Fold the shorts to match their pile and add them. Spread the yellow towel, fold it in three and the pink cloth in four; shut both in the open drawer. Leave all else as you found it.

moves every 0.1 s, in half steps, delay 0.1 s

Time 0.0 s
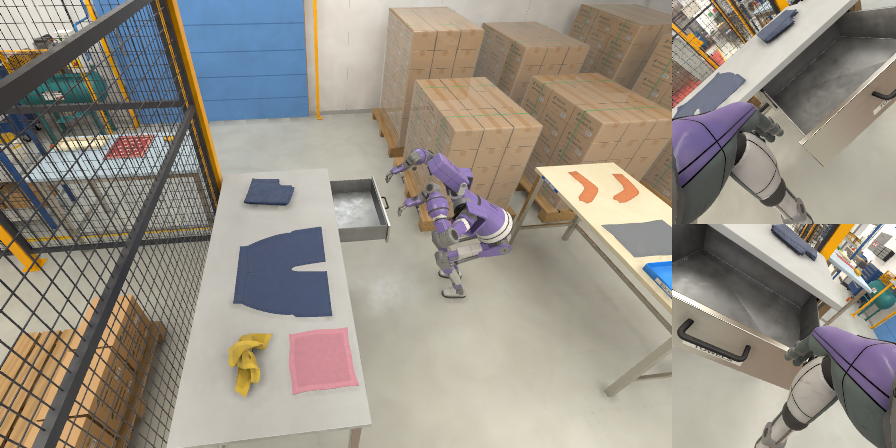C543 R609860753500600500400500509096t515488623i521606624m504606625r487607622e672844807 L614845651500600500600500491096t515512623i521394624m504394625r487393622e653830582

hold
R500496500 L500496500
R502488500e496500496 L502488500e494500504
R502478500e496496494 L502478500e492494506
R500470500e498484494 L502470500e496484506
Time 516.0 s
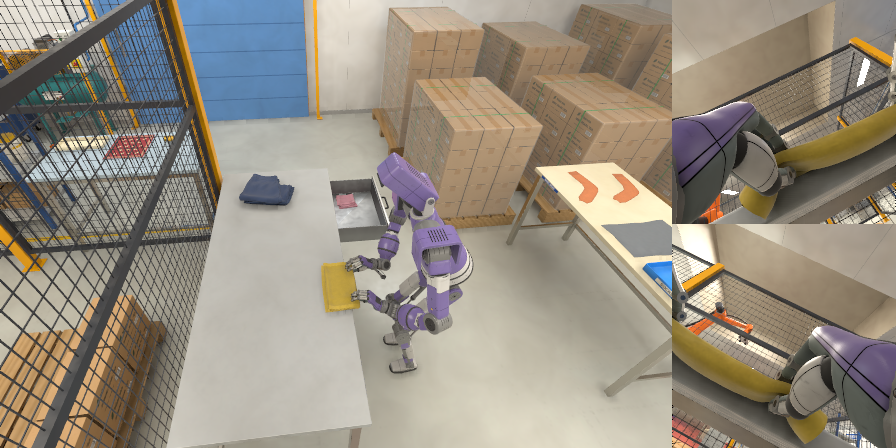C543 R521863554409524466478403492009t515528626i522553626m504553627r487551622e592829625 L526863509404523514523597497008t516462622i520440625m504439624r487441622e612829455

Rt501520495i499490496m500496497 Lt501485495i500511497r500502500
Rt502528491i499486494m501494496
Rt503529490i498484494m501492496 Lt501484494i500511496m500505498r500502500
Li499512496m500506498
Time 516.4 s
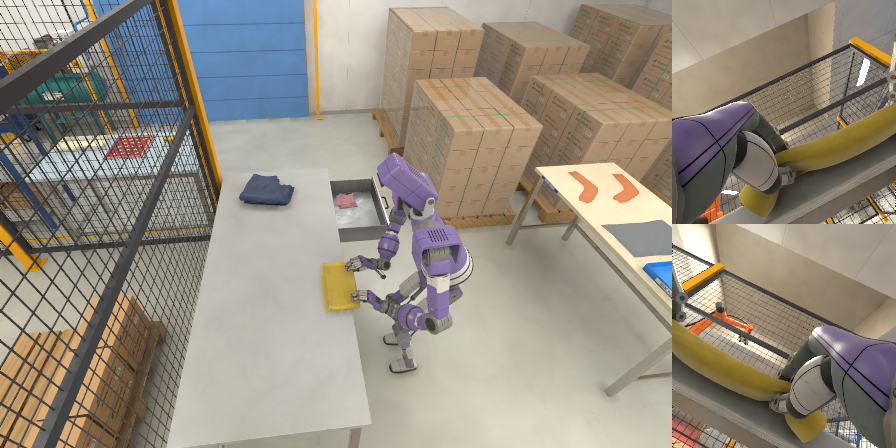C543 R521863554409524466478403492006t515532625i522553626m504553626r487549623e592829625 L526863509404523514523597497007t516462623i521440625m504439625r487443622e612829455

hold
Rt504528490 Lr500502500
Ri502484494 Lt501483494
R498498500500500498500 L500498500498500498500
R498494500503500494500 L498496500499500494500i500512496
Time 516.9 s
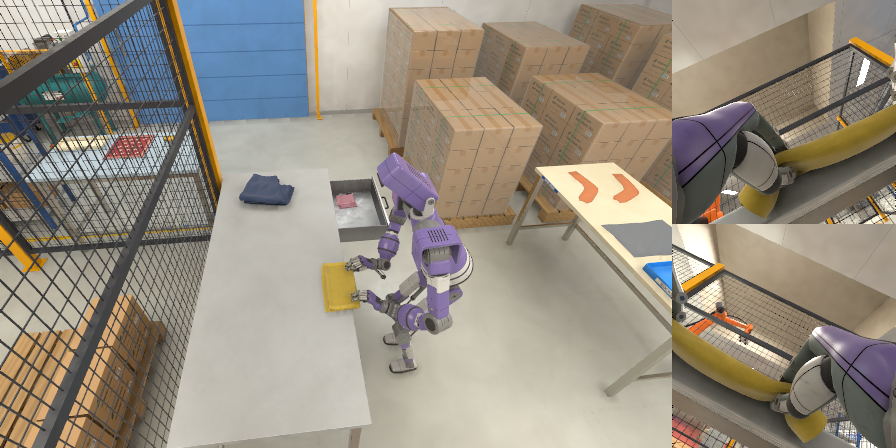C543 R521863554409524466478403492006t514531626i520552626m504552626r487549623e592829625 L526863509404523514523597497007t516462623i520441625m504440625r487444622e612829455

R498492500503500490500t502529490m501491496 L498492500499498490500m501506498r500502499
R496488500503500488500 L496486500499498490500t502482493
R494484499505502488500r501498499 L494482499497500488500i499513496m500507498
R494480499505502486500 L494482499498500484500
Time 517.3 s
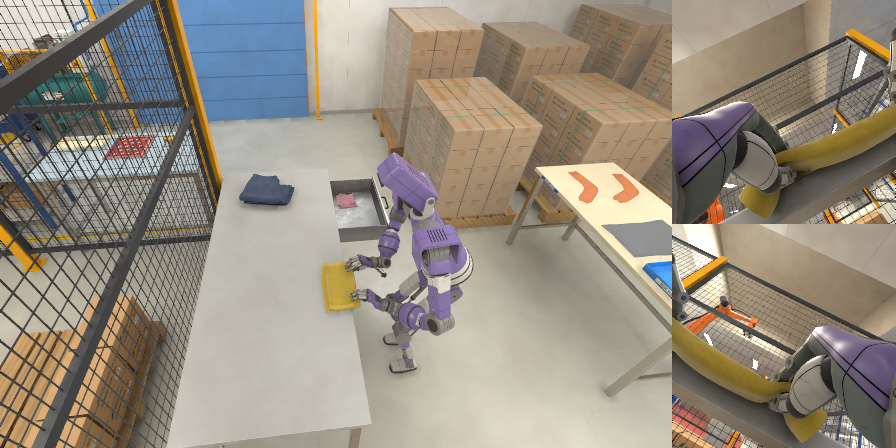C543 R520861554411530467472405490005t516531626i526550626m505552626r487549623e593827628 L525861509405530513529596496007t516462623i521441625m504440625r487445622e614828453

R492478499506500484500t502530489 L492480499498498484500
R492478499506500484500 L492478499498498484500t501480492i500513495r501502500
R490478499506502484500 L492478499498498484500m501507497
R490476499506502484500 L490476499498498484500
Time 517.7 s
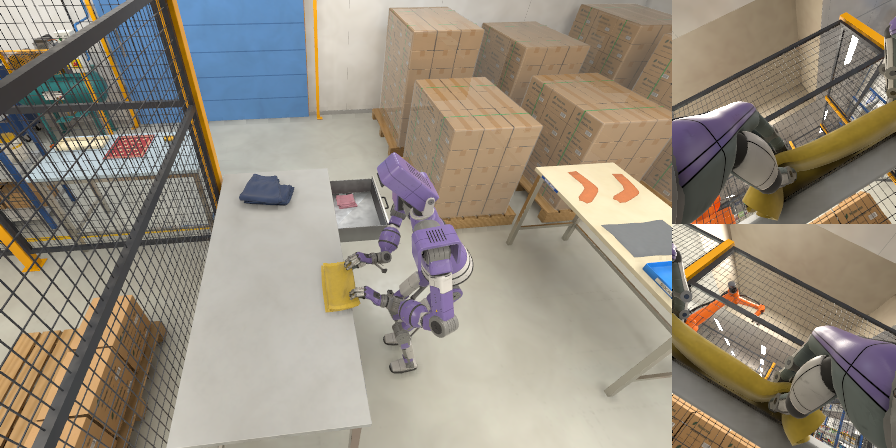C543 R519857554414541469461409486005t516531626i526549625m505552626r488548622e594824633 L524857509410541511541591495006t516463624i521442626m504441625r487446622e616825449

R488476499506502484500 L488476499498498484500r500501500
R488476499506502484500 L488474499498498484500
R486474499506502484500 L486472499498498484500e516496502
R486472499505502486500 L486474499500498484500e514500505
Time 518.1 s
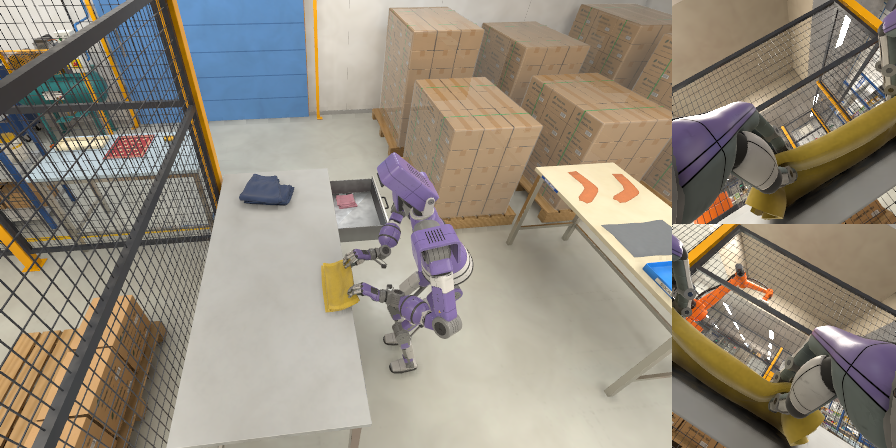C543 R517853553420553473450415483005t515530626i526549625m505551626r488548622e596822635 L522852509415553509552585494006t516463624i522442625m504442625r488447622e619823447

R484472498506502484500 L484472498500496484500e504502504
R482472496506504484500 L482472498498496484500t501479492
R482470496505504486500 L480470498497496486500
R480470498506504484500 L480470498497496486500
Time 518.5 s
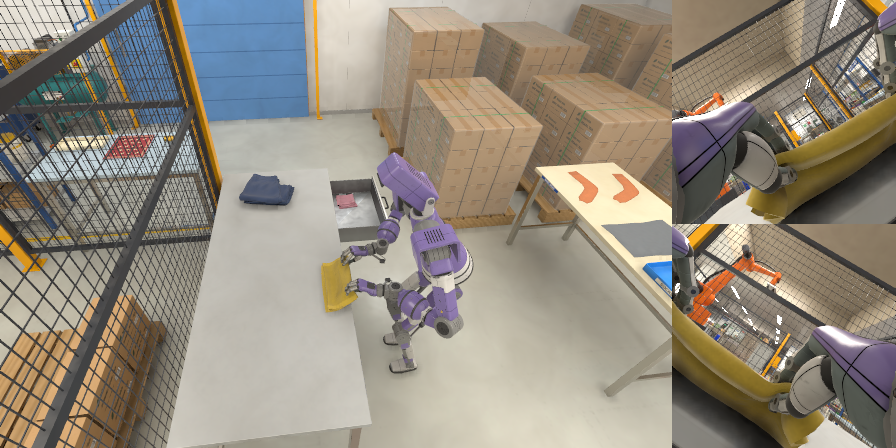C543 R513847553426563476440422481005t515530626i526549625m505551626r488548622e595821636 L518847509422563507562578494006t516464624i521443625m504442625r488447622e620824448

R478468498506504484500 L480468498500496484500
R480470498504504484500 L480470498500496484500
R480468498504506484500 L480468498500496484500
R480468498504506484500 L480468498500496484500
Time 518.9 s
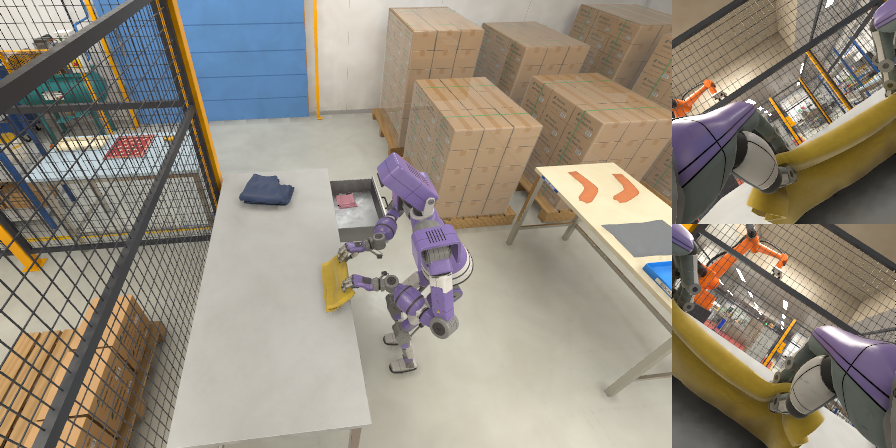C543 R509841552433571481431430481004t515530626i526548625m505551626r488548622e590822636 L514840508430571504571570496006t516464624i522443625m504442625r488447622e615825447

R480466498506504484500 L478466498498494484500
R480466498506504484500 L478466498498494482500
R478466498504504484500 L480466498500496482500
R478464496504504482500 L478464498500496484500
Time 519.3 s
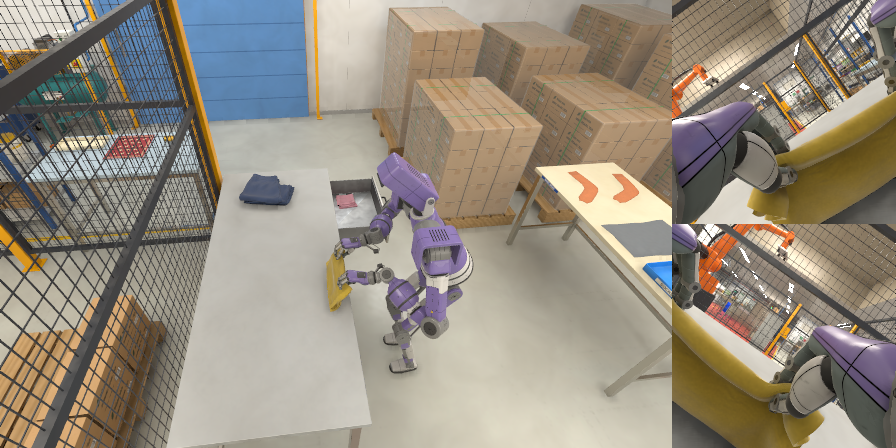C543 R505834552441579485423439481004t515530626i526548625m505551626r488548622e582822633 L510834508439579501579561498006t516464624i522443625m504442625r488447622e605826448

R478462498504506482500 L478462498500494484500e436502512
R478462498504506484500 L478462498500494484500
R480468498503504486500 L480466498499496486500
R482470498503504488500 L482470498501496488500
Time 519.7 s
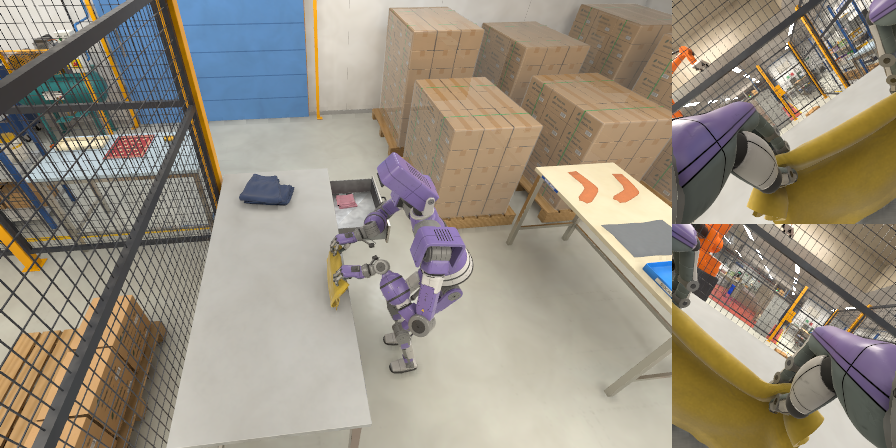C543 R501826551450586489416449483004t515530626i526548625m505551625r488548622e571823628 L506826508449586499586551501006t516464624i522443625m505442625r488447622e592827451

R488476499503504490500e460494482 L488476499501496490500
R492484499 L492484499
R496490500500502496500 L496490500500498496500
R498496500500500498500
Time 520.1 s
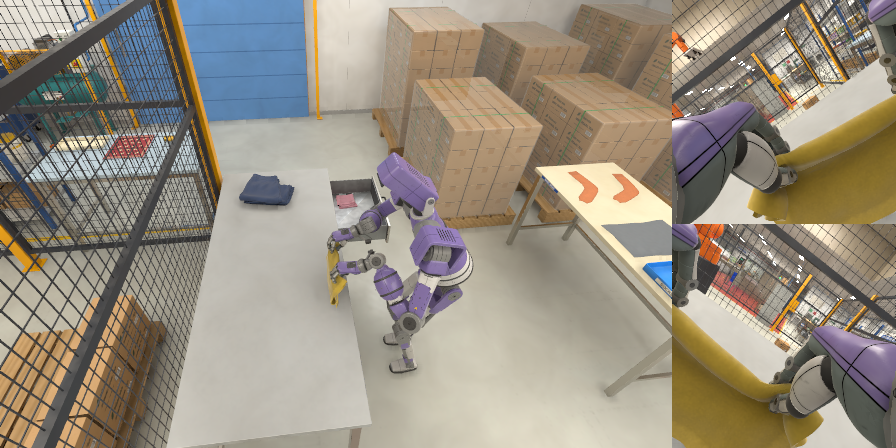C543 R498821551456590492412455484004t515530626i526548625m505551625r488548622e563822624 L503821507456590498590544503006t516464624i522444625m505442625r488447622e584827454

hold
hold
hold
hold
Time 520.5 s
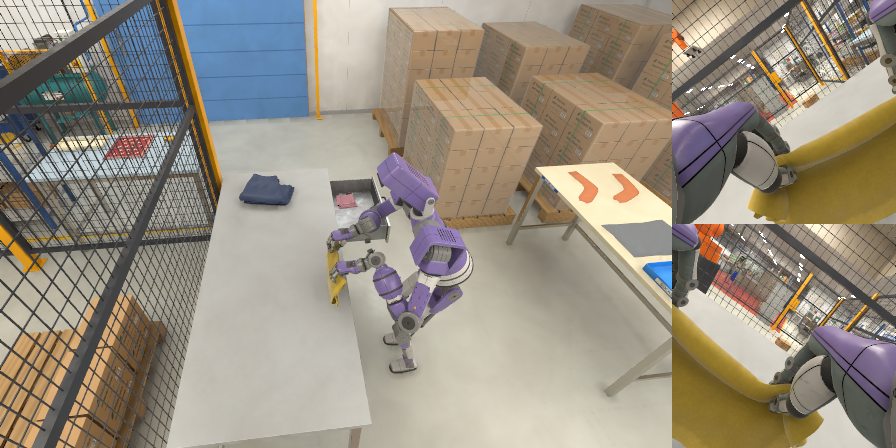C543 R498821551457590492412456484004t515530626i525548625m505551625r488548622e562822623 L503821507457590498590543504006t516464624i522444625m505442625r488447622e583827455

hold
hold
hold
hold
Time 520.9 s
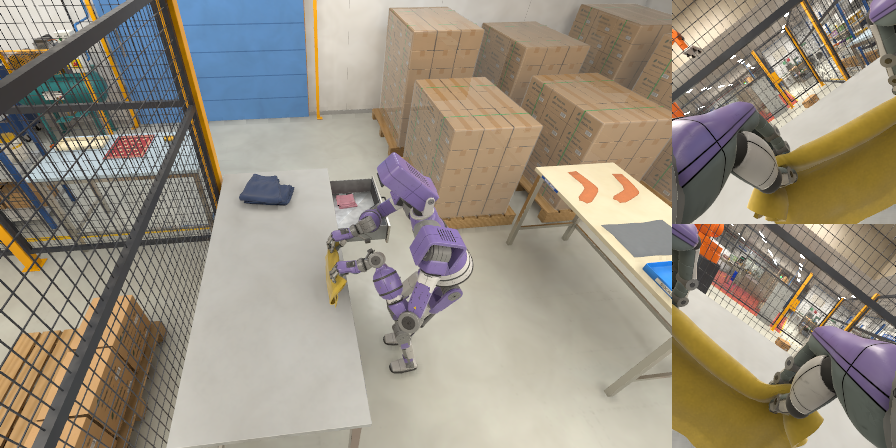C543 R498821551457590492412456484004t515530626i525548625m505551625r488548622e563822623 L503821507457590498590543504006t516464624i522444625m505442625r488447622e583827455

hold
hold
hold
hold
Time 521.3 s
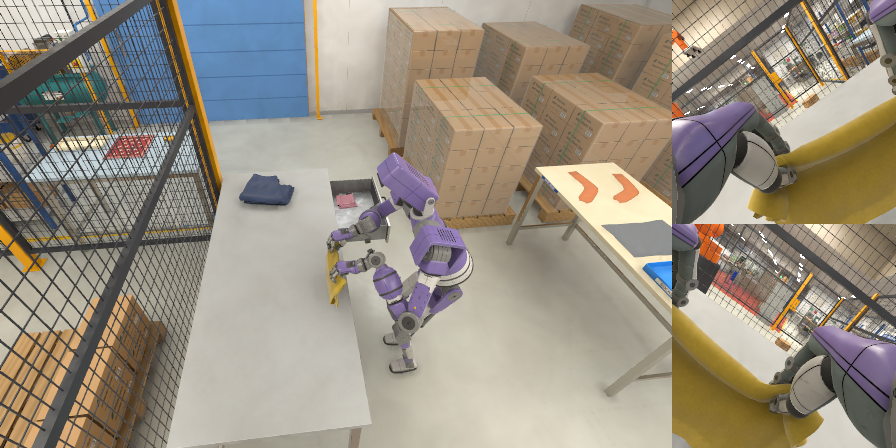C543 R498821551457590492412456484004t515530626i525548625m505551625r488548622e563822623 L503821507457590498590543504006t516464624i522444625m505442625r488447622e583827455

hold
hold
hold
hold
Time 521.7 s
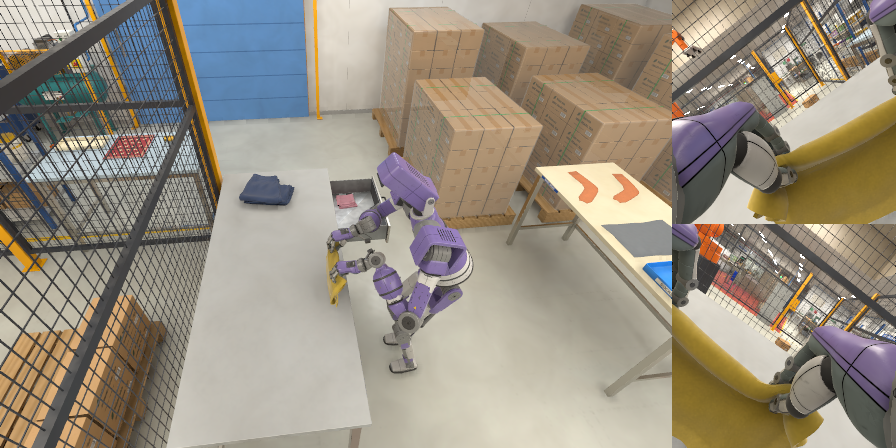C543 R498821551457590492412456484004t515530626i525548625m505551625r488548622e563822623 L503821507457590498590543504006t516464624i522444625m505442625r488447622e583827455

hold
hold
hold
hold
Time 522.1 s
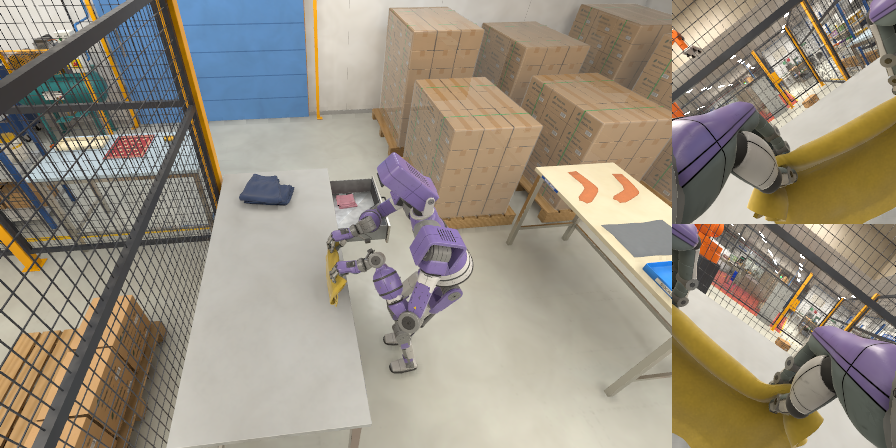C543 R498821551457590492412456484004t515530626i525548625m505551625r488548622e563822623 L503821507457590498590543504006t516464624i522444625m505442625r488447622e583827455

hold
hold
hold
hold
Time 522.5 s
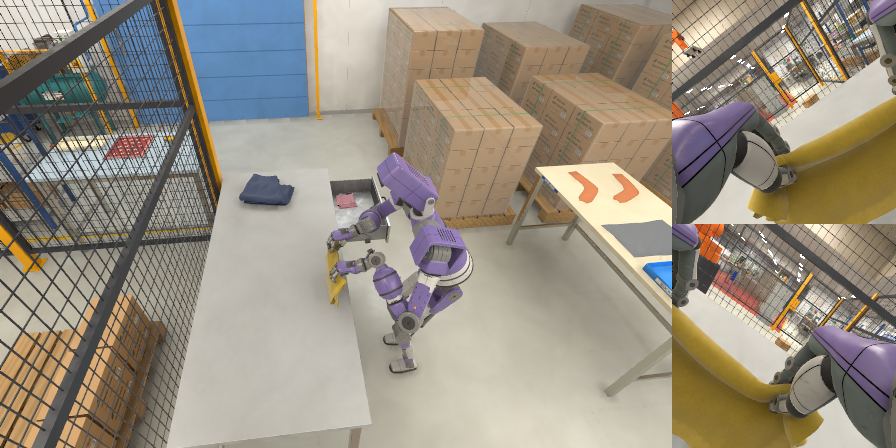C543 R498821551457590492412456484004t515530626i525548625m505551625r488548622e563822623 L503821507457590498590544504006t516464624i522444625m505442625r488447622e583827455

hold
hold
hold
hold
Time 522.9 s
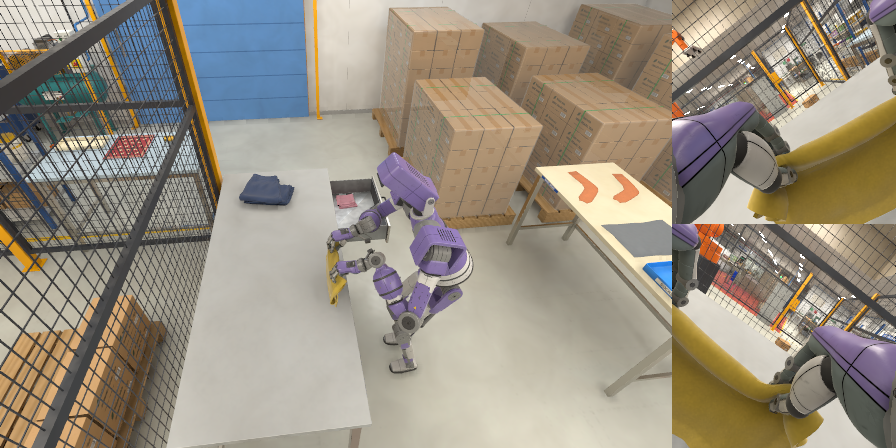C543 R498821551457590492412456484004t515530626i525548625m505551625r488548622e563822623 L503821507457590498590544504006t516464624i522444625m505442625r488447622e583827455

hold
hold
hold
hold
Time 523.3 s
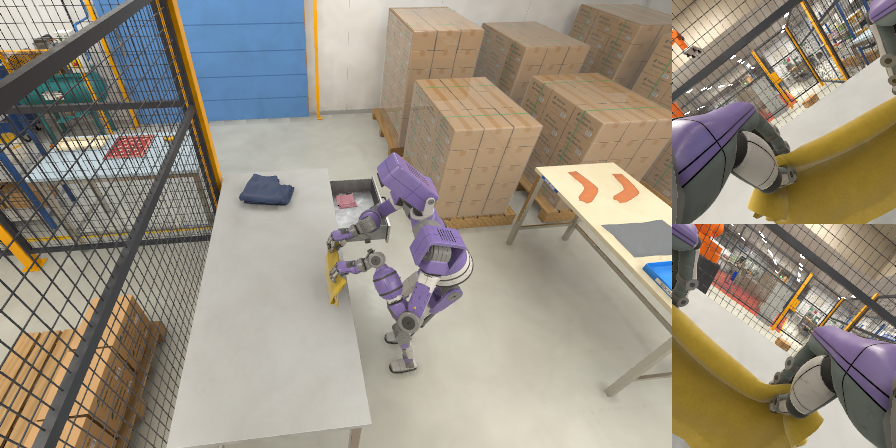C543 R498821551457590492412456484004t515530626i525548625m505551625r488548622e563822623 L503821507457590498590543504006t516464624i522444625m505442625r488447622e583827455

B495496500
B487490500
B477483501
L506496505498500502500 B469478501
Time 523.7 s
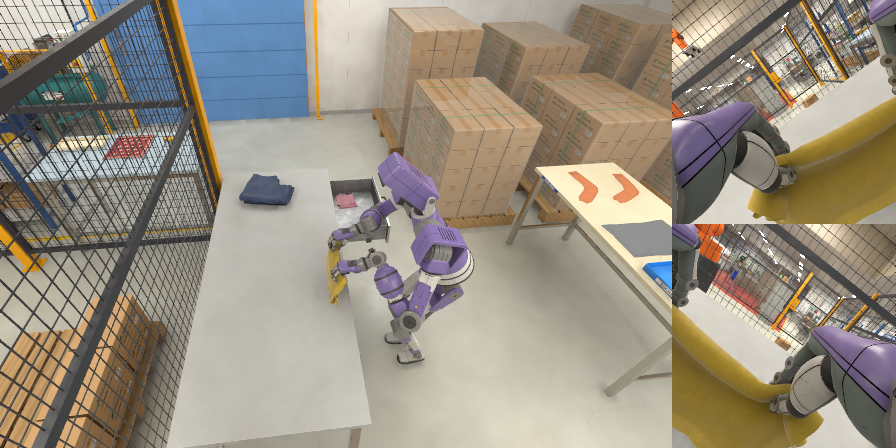C543 R501821554457590492411456484004t515530626i525548625m505551625r488548622e565822625 L506821510457590499590543504006t516464624i522444625m505442625r488447622e585827457

L504498502 B463473501
B459469502
B455466502
B454466502
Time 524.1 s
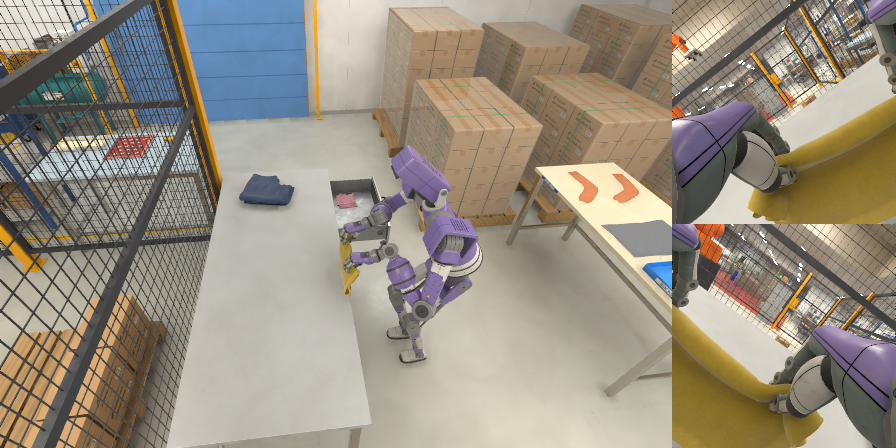C543 R516821567457590492412456483004t515530626i525548625m505551625r488548622e579822638 L522821523456590498590544504006t516464624i522444625m505442625r488447622e600827469

B455466501
B457468501
B461471501
B466474502
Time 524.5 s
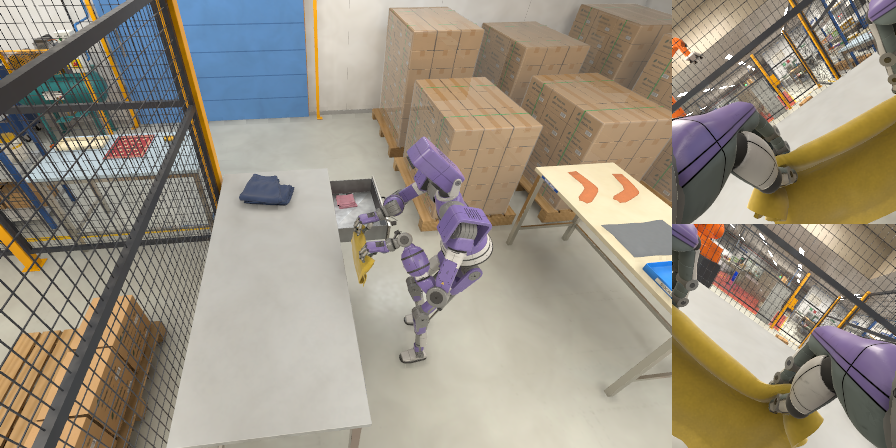C543 R535821584457590491412456483004t515530626i525548625m505551625r488548622e596822655 L540821540456590497590544504006t516464624i522444625m505442625r488447622e618827486

B472479501
B480485501
B488492500
B496497500
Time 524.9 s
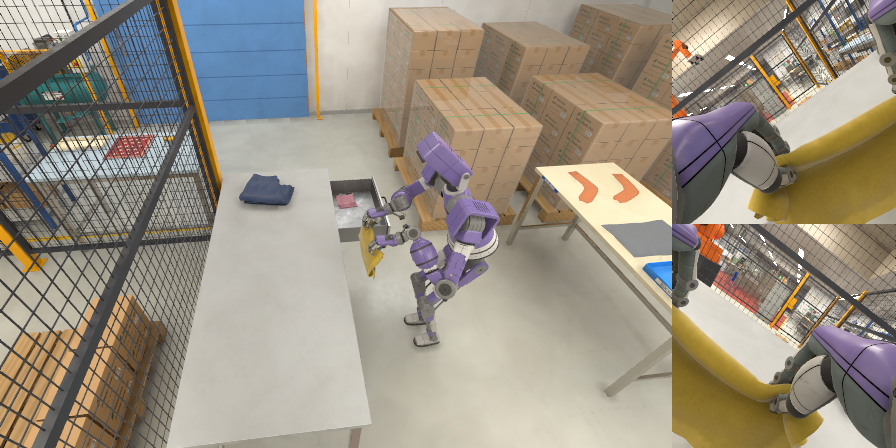C543 R545821593457590491412456483004t515530626i525548625m505551625r488548622e608822665 L551820549456590497590544504006t516464624i522444625m505442625r488447622e630827497

B500498500
B501496500
B500493500
B500489500
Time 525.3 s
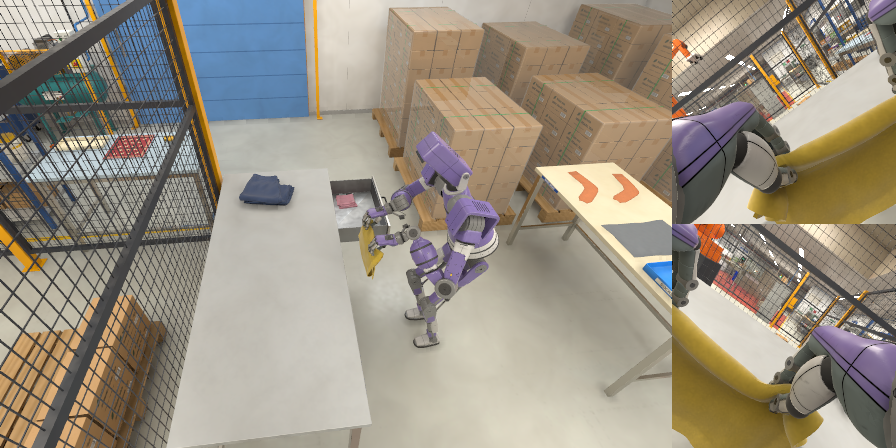C543 R545821594457590491412456483004t515530626i525548625m505551625r488548622e608822667 L550821550456590497590544504006t516464624i522444625m505442625r488447622e631827498

B499486500
B499484500
B499481500
B500479500
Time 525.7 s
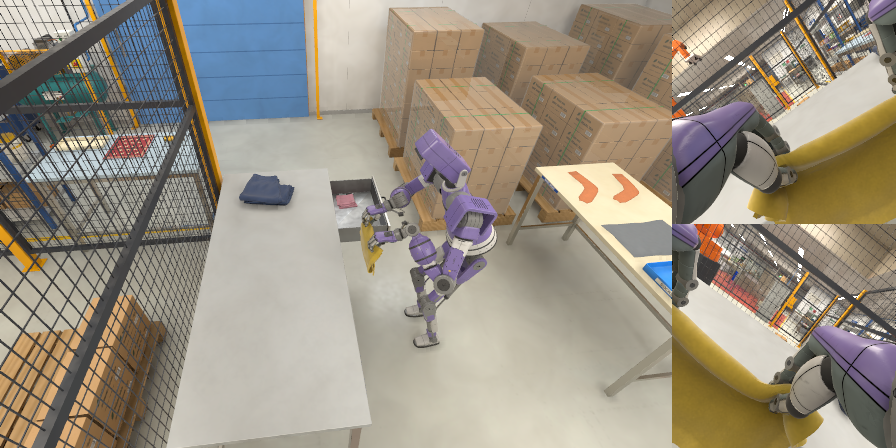C543 R544821600457590491412456483004t515530626i525548625m505551625r488548622e608822673 L550821557456590497590544504006t516464624i522444625m505442625r488447622e630827504

B500477501
B500475501
B499473500
B499470500
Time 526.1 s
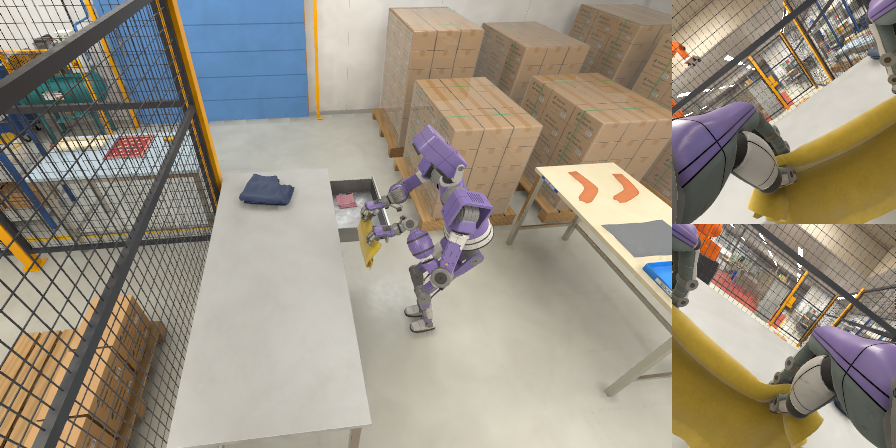C543 R543821610457590491412456483004t515530626i525548625m505551625r488548622e607822682 L549821567456590497590544505006t516464624i522444625m505442625r488447622e630827514

B499468500
B499467500
B499467500
B500465501
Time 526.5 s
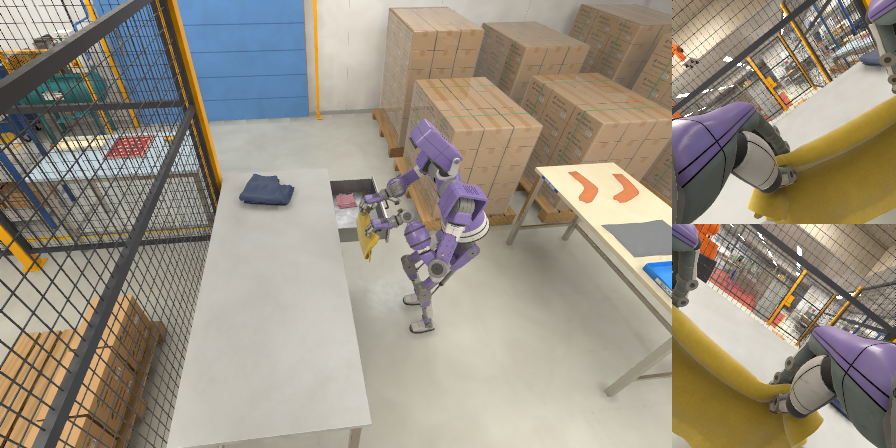C543 R542821625457590491412456483004t515530626i525548625m505551625r488548622e606822696 L548821581456590497590544505006t516464624i522444625m505442625r488447622e628827528

B500463501
B499461500
B499461500
B499461500
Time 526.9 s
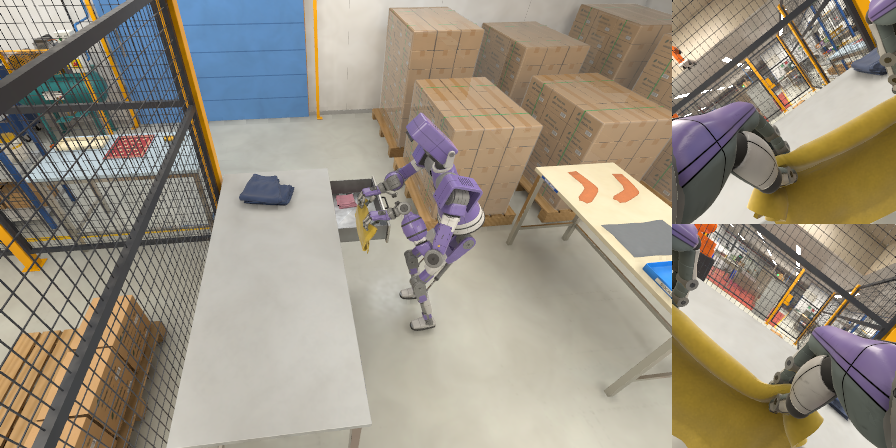C543 R540821641457590491412456483004t515530626i525548625m505551625r488548622e604822712 L546821597456590497590544505006t516464624i522444625m505442625r488447622e627827543

B499461500
B499461500
B499461501
B499459501
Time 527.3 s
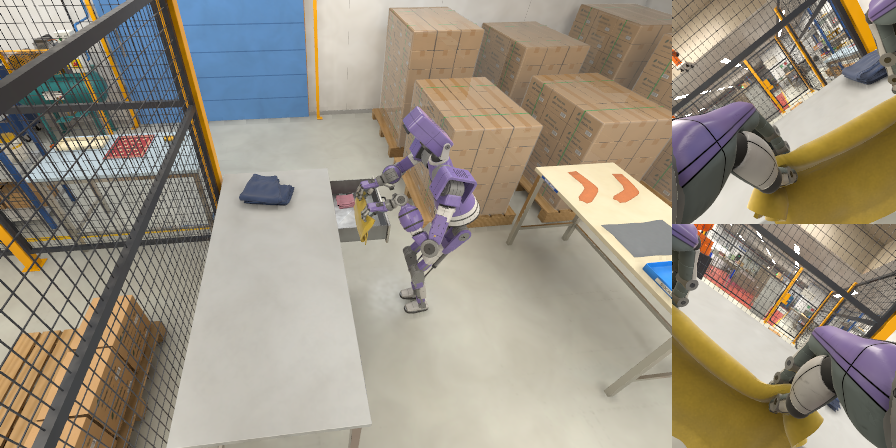C543 R539821657457590491412456483004t515530626i525548625m505551625r488548622e603822729 L545821614456590497590544505006t516464624i522444625m505442625r488447622e625827560

B500460500
B500461500
B499462501
B499464501
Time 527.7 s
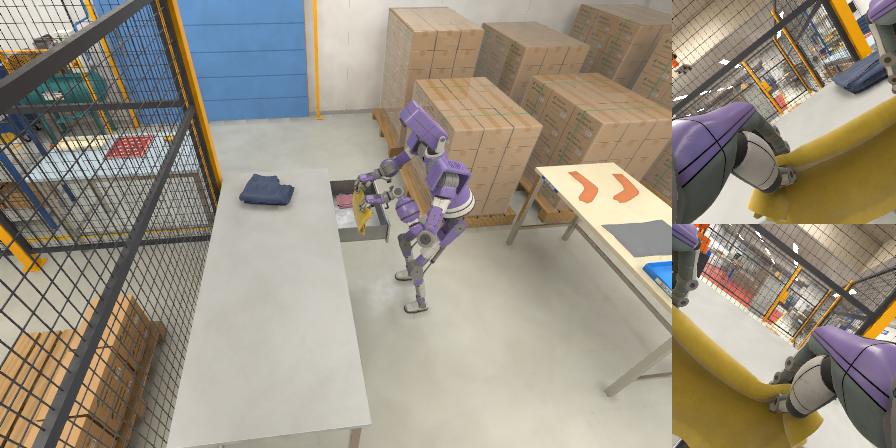C543 R537821675457590491412456482004t515530626i525548625m505551625r488548622e601822746 L543821631456590497590544505006t516464624i522444625m505442625r488447622e624827578

B499465500
B499467500
B499468500
B500469500
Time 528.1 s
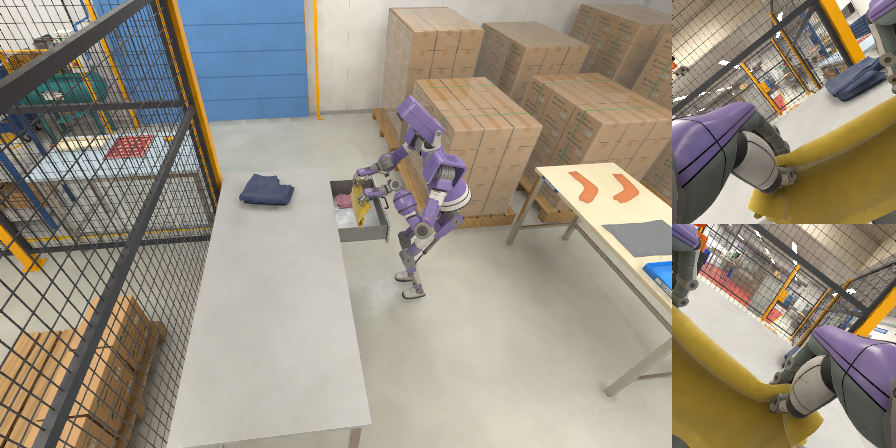C543 R536821689457590491412456482004t515530626i525548625m505551625r488548622e599822761 L542821646456590497590544505006t516464624i522444625m505442625r488447622e623827593

B500471500
B500473500
B499475500
B499477501
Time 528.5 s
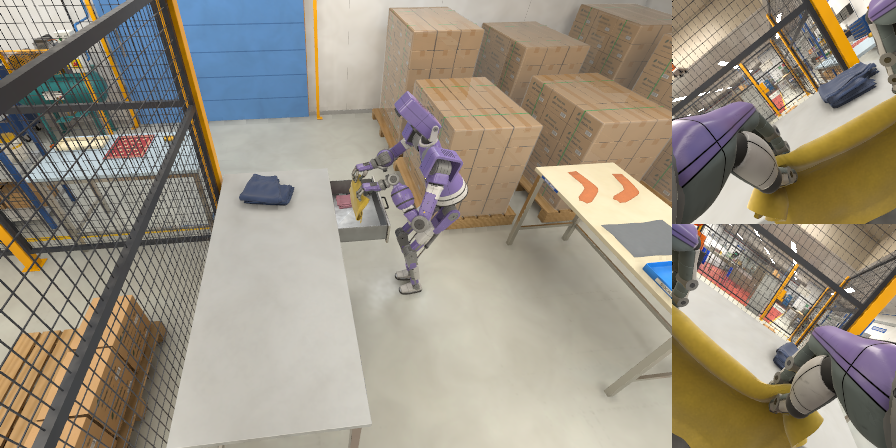C543 R534821702457590491412456482004t515530626i525548625m505551625r488548622e598822774 L540821658456590497590544505006t516464624i522444625m505442625r488447622e621827606

B499480501
B500482500
B500485500
B500488500
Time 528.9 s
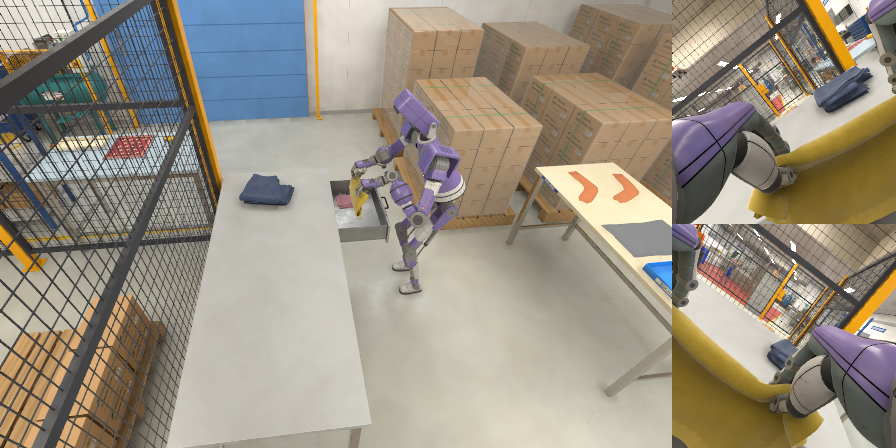C543 R534821710457590491412456482004t515530626i525548625m505551625r488548622e597822783 L540821667456590497590544505006t516464624i522444625m505442625r488447622e621827615

B500491500
B500493500
B500496500
hold
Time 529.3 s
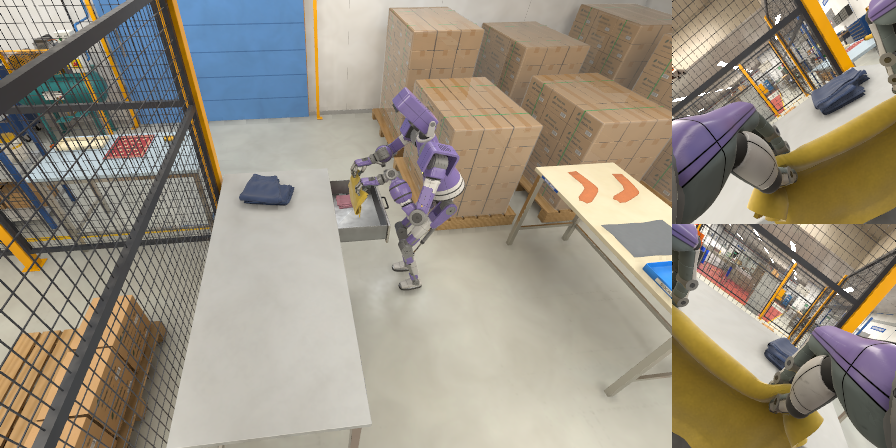C543 R533821714457590491412456482004t515530626i525548625m505551625r488548622e596822788 L539821670456590497590544505006t516464624i522444625m505442625r488447622e620827619

hold
hold
hold
hold
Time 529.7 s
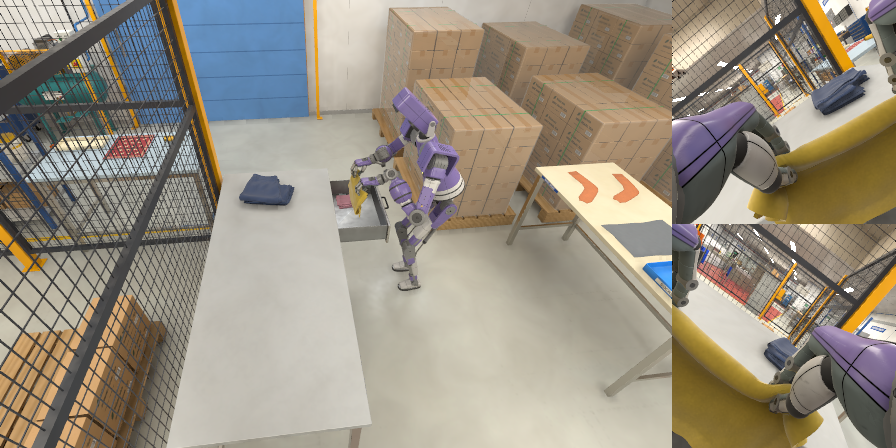C543 R533821714457590491412456482004t515530626i525548625m505551625r488548622e596822788 L539821670456590497590544505006t516464624i522444625m505442625r488447622e620827619

hold
hold
hold
hold
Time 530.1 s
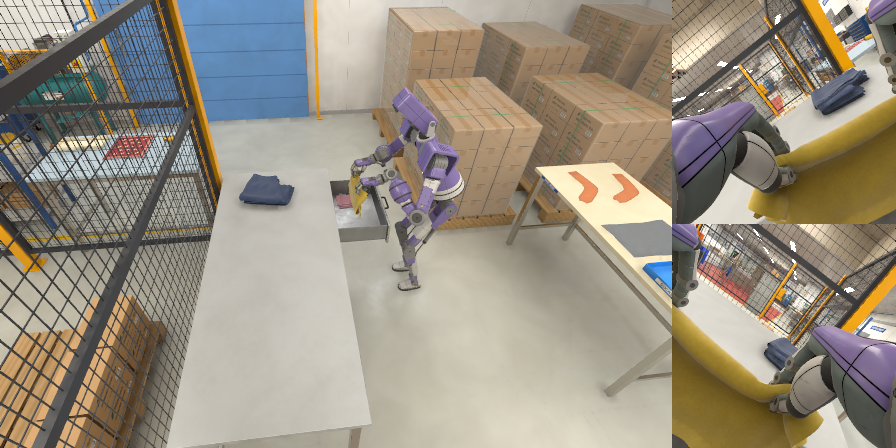C543 R533821714457590491412456482004t515530626i525548625m505551625r488548622e596822788 L539821670456590497590544505006t516464624i522444625m505442625r488447622e620827619

hold
L500500500
hold
hold
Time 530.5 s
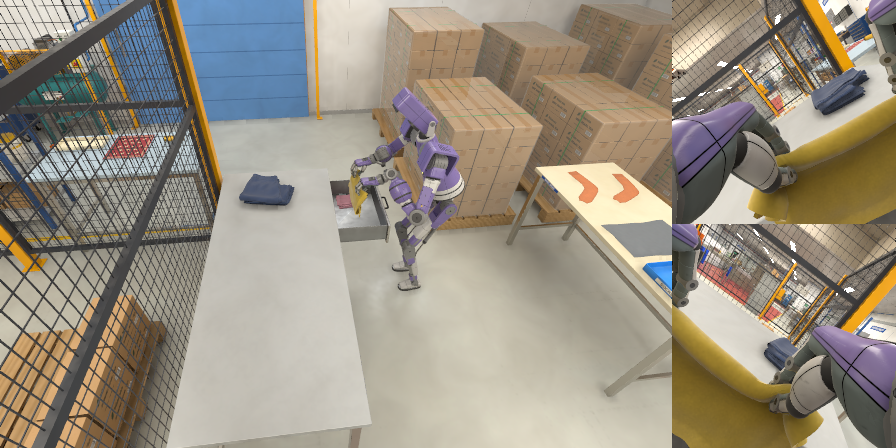C543 R533821714457590491412456482004t515530626i525548625m505551625r488548622e596822788 L539821671456590497590544505006t516464624i522444625m505442625r488447622e620827620

hold
hold
R496502501 L496502500
R492506501 L492506501
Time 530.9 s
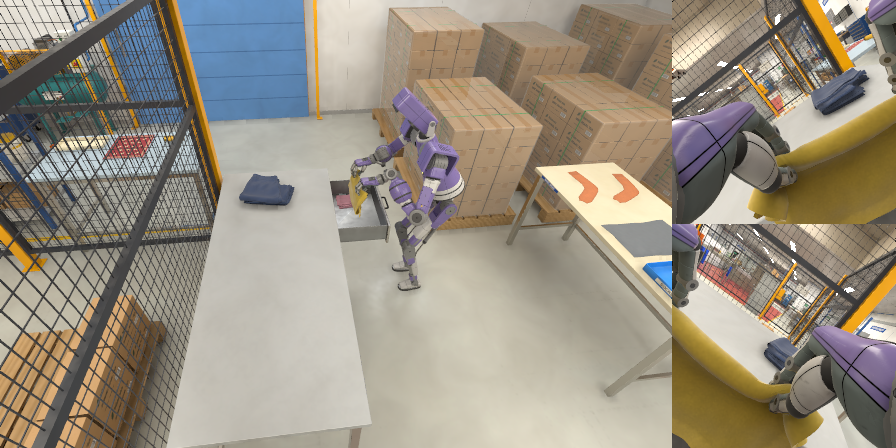C543 R533821714457590491412456482004t515530626i525548625m505551625r488548622e596822788 L539821671456590497590544505006t516464624i522444625m505442625r488447622e620827620

R488512503500502502500 L486510502500500502500
R483516504 L481514504
R479518505500502502500 L479518504500500502500
R477520505500502502500 L477520503500500502500
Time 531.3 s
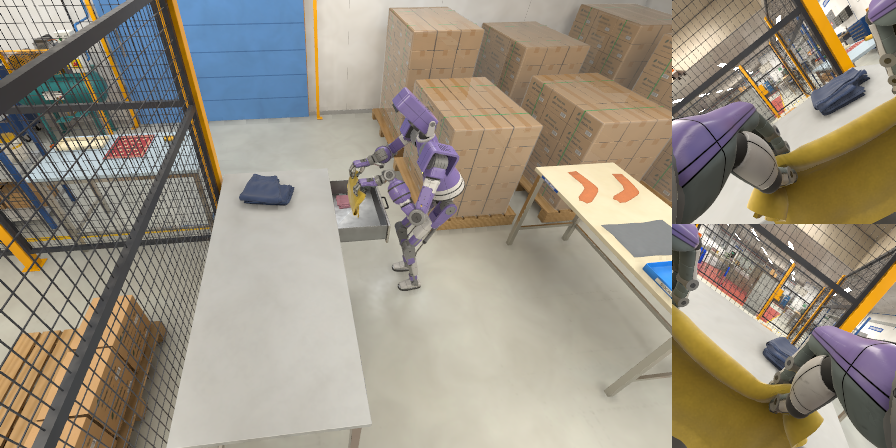C543 R530823715456589491412455483004t515530626i525548625m505551625r488548622e597822788 L536823671455589497589545505006t516464624i522444625m505442625r488447622e620827620

R477522505500502502500 L477522503501500504500
R477524505500502504500 L477522503
R479524504500502504500 L477524503500500502500
R479524504 L477524503500500504500
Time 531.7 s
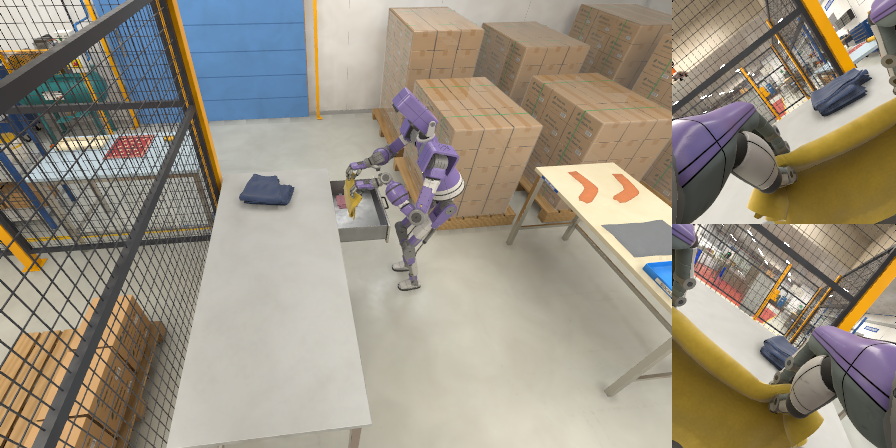C543 R525828716454588491413453485004t515530626i526548625m505551625r488548622e599822789 L530828672453588497588547505006t516464624i522444625m505442625r488447622e620828621

R479526504500502504500 L478524501
R480526502 L480526500500500504500
R482526500501502504500 L482526500500500504500
R484528500 L484526498500500504500
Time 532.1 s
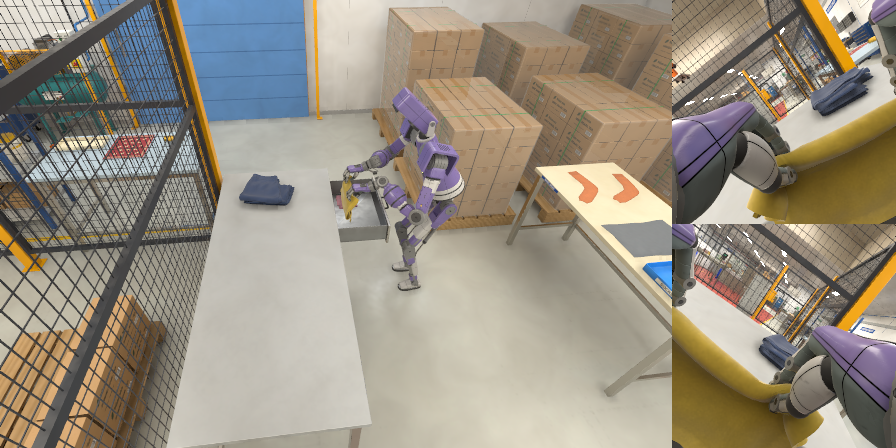C543 R520834716451587492414451486004t515530626i526548625m505551626r488548622e600823788 L526834672451587497587549505006t516464624i522444625m505442625r488447622e620828623

R484528498500500504500e502502498 L484528498500500504500
R484528498499500506500e502502498 L482528498500500504500
R484528500499502506500 L484528498500500504500
R486530498500502504500 L486530498499498506500e504502502
